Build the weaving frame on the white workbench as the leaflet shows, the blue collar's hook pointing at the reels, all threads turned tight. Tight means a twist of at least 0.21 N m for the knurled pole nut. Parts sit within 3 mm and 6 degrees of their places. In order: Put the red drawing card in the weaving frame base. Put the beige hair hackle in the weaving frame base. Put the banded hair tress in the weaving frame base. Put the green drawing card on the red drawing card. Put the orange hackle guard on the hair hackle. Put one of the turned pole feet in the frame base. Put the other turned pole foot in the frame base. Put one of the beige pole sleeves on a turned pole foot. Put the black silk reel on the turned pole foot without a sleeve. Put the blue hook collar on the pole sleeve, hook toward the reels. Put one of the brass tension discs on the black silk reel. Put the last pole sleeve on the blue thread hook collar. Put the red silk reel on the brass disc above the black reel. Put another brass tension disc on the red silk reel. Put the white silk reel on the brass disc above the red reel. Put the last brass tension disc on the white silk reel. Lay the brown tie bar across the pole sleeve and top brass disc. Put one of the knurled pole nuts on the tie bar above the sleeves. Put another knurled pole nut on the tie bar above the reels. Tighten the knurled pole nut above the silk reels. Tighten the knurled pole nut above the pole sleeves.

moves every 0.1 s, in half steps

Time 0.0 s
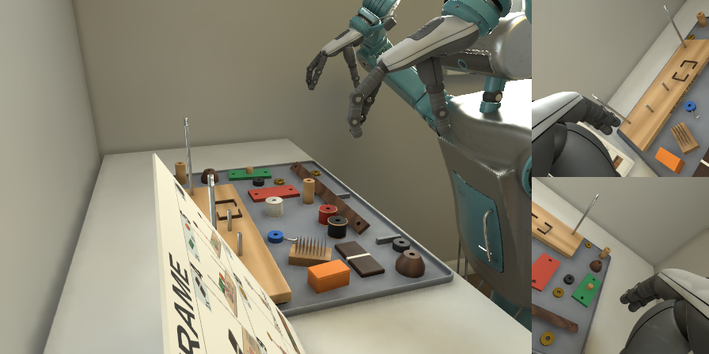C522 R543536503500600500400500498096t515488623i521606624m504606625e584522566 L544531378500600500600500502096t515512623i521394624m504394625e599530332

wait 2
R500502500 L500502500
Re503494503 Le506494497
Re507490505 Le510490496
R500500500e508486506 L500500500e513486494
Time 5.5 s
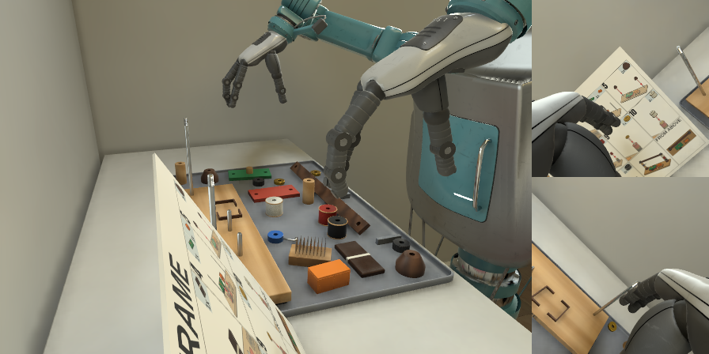C522 R495537457500600500406500466095t515492624i521601625m504602625e529498538 L529531335500600500596500528096t515512623i521394624m504394625e613503306

R506522516500468500500t500512500i500488500m500488500
R507528510500462500500t500503500i500499500m500499500
R508534506500462500500t500517501i500490501m500495500
R508536503500462500500t500504500i500497500m500496500
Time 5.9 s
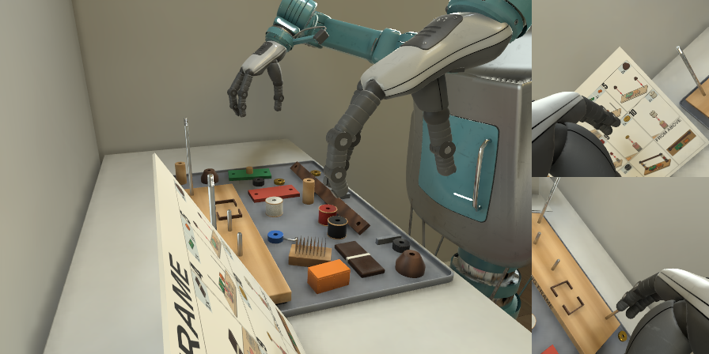C522 R496542459500600500417500444075t515503625i521592626m504594625e532504544 L529531335500600500596500528096t515512623i521394624m504394625e613503306

R508536500500462500500i500497500
R507536502500462500500t500500499m500499500
R507538502499462499500t501516499i500492500m500494500
R507538502499462499500t500499500i500500499m500499500
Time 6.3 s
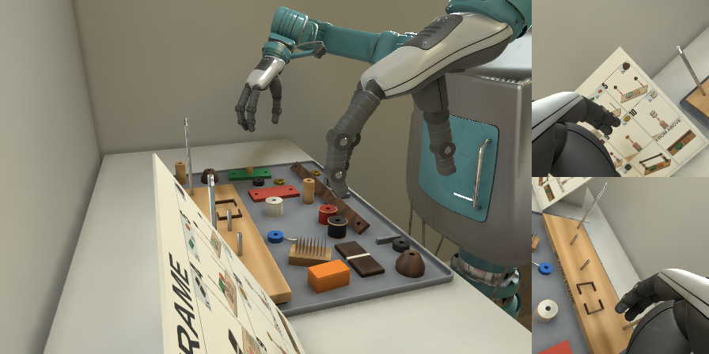C522 R498550459500600500436500423063t515510624i521587626m504589625e534509548 L529531335500600500596500528096t515512623i521394624m504394625e613503306

R507538502500462500500m500499500
R507536502500462500500e504508504
R510536502500462500500
R508536503500462500500
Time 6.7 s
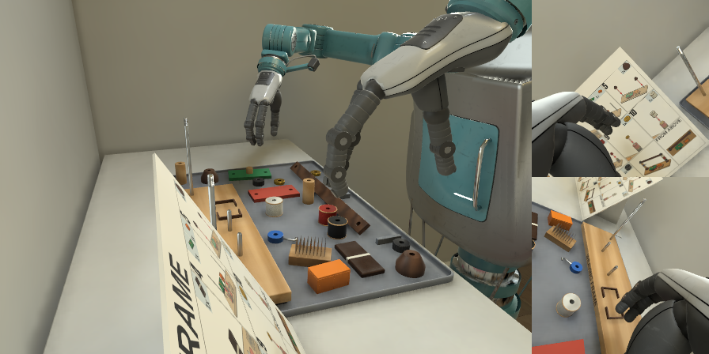C522 R499557460500600500459500409066t515507625i521588625m504588625e535511549 L529531335500600500596500528096t515512623i521394624m504394625e613503306

R508540503500462500500
R507538502500462500500
R508538500500462500500
R508536500500462500500
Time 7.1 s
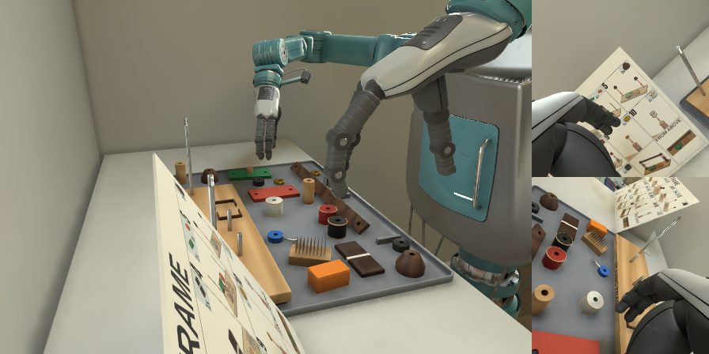C522 R501565460500600500485500401067t515506624i521588625m504588625e534515548 L529531335500600500596500528096t515512623i521394624m504394625e613503306

R508536500500460500500
R508536500500460500500
R507538502500462500500
R507536502500464500500
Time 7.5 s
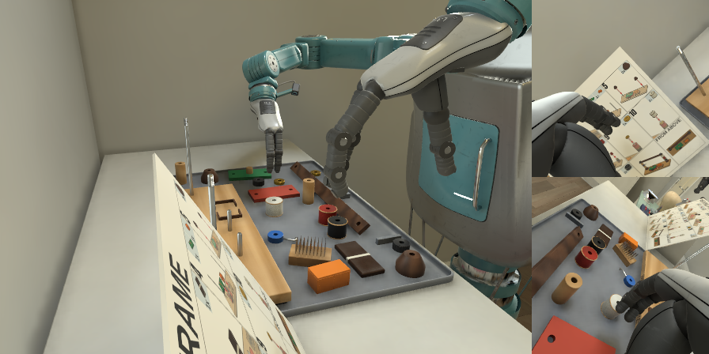C522 R503573460500600500513500401067t515506624i521588625m504588625e532519546 L529531335500600500596500528096t515512623i521394624m504394625e613503306

R506536500500466500500
R504538502501476501500
R501536501501488501500e493506493
R501524501
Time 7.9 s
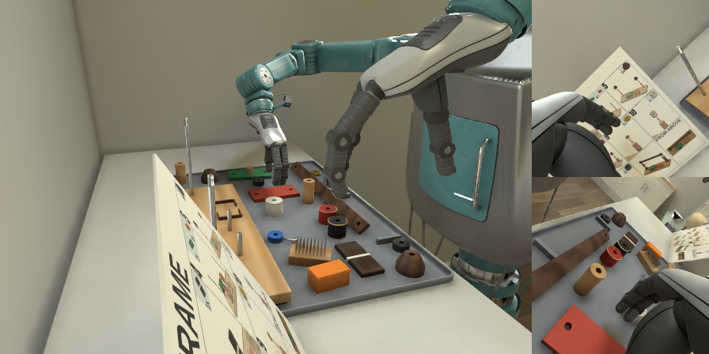C522 R504581461500600500530500405067t515506624i521588625m504588625e529522543 L529531335500600500596500528096t515512623i521394624m504394625e613503306

hold
hold
hold
R499518499
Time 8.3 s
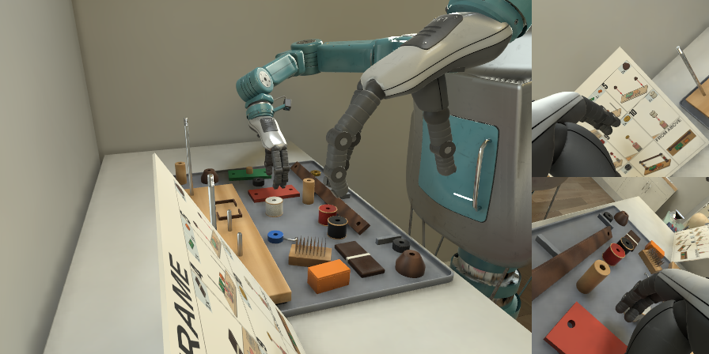C522 R504582461500600500530500405067t515506624i521588625m504588625e529522543 L529531335500600500596500528096t515512623i521394624m504394625e613503306

R499538499
R499546499
R500540500
R500524500
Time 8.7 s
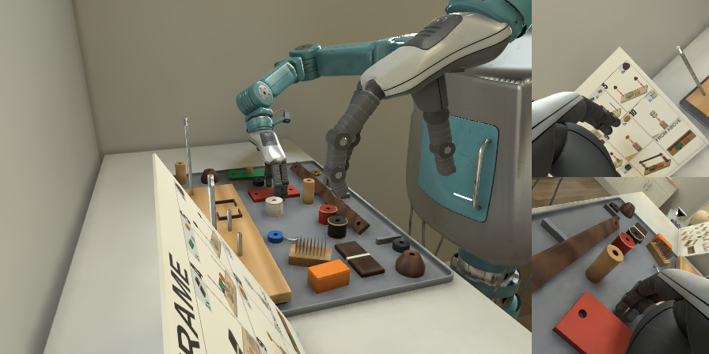C522 R504590460500600500530500405066t515506624i521588625m504587625e529525542 L529531335500600500596500528096t515512623i521394624m504394625e613503306

hold
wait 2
Rt500505500i500493501m500495501
hold
Ri500494500m500495500
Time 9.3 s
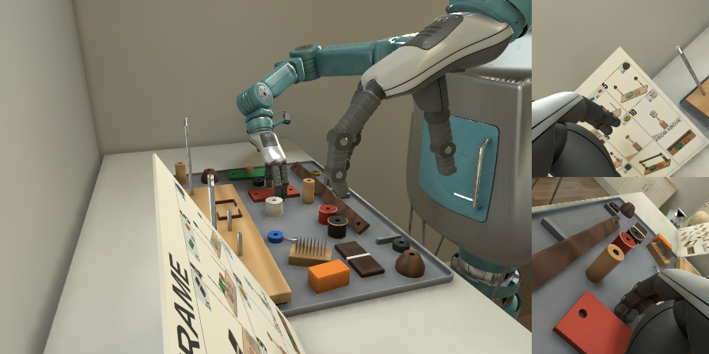C522 R504590460500600500530500405061t515509624i521584626m504586625e529526542 L529531335500600500596500528096t515512623i521394624m504394625e613503306

R500506503t500504500i500495500m500495500
Rt500504500i500496500m500495500
Ri500495500m500495500
Rt500504500m500495500
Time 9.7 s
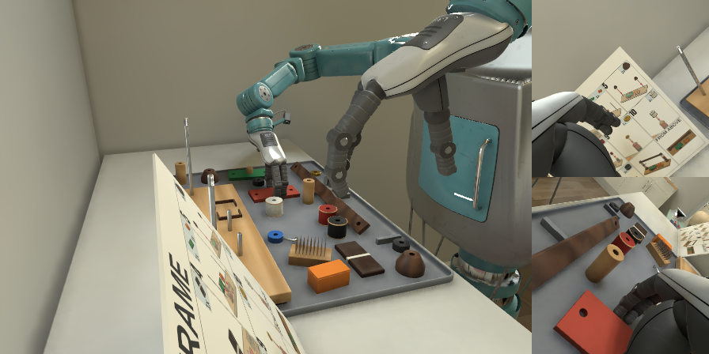C522 R504590460500600500530500405056t515512625i521581626m504583625e529526542 L529531335500600500596500528096t515512623i521394624m504394625e613503306

Rt500499500i500500499m500495500
Rm500495500
Rm500495500
hold
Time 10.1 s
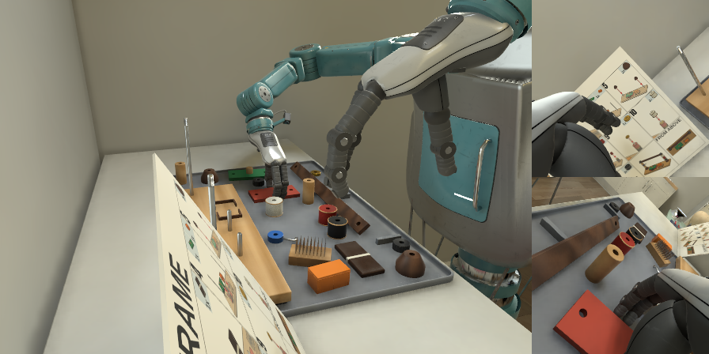C522 R504590460500600500530500405055t515511624i521581625m504581625e529526542 L529531335500600500596500528096t515512623i521394624m504394625e613503306

Ri500500501m500495500
hold
Rm500499500
Rt500505500i500497500m500498500
Rt500509499i500494499m500497499
Rt500512499i500492499m500496499
Rm500495499
R499494501t501511499m500495499
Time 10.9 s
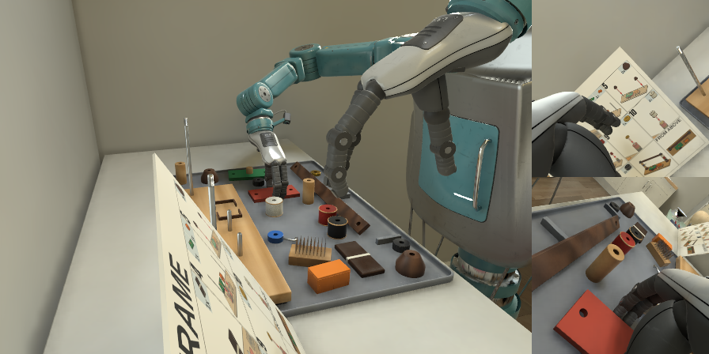C522 R504590460500600500530500405053t515513624i521580625m504580625e529526542 L529531335500600500596500528096t515512623i521394624m504394625e613503306

R497476497i500493499
R492460485500510500500m500495499
R485456471500524500500
R478462461500534500500e489476488
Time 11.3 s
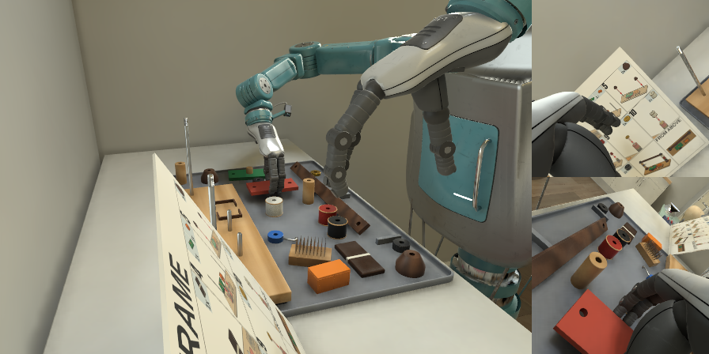C522 R503585459500600500525500403052t515513624i521579625m504580625e528523541 L529531335500600500596500528096t515512623i521394624m504394625e613503306

R474466456500538500500e487474485
R473468455500540500500e484476479
R473470452500540500500e482478474
R474472451499540501500
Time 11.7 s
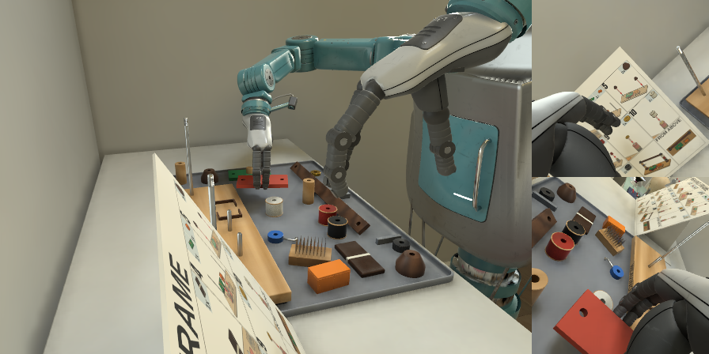C522 R496577448500600501495501400052t515513624i521579625m504580625e524518536 L529531335500600500596500528096t515512623i521394624m504394625e613503306

R479476449499540501500
R480478448500540500500
R480478448500540500500
R482482447500542500500
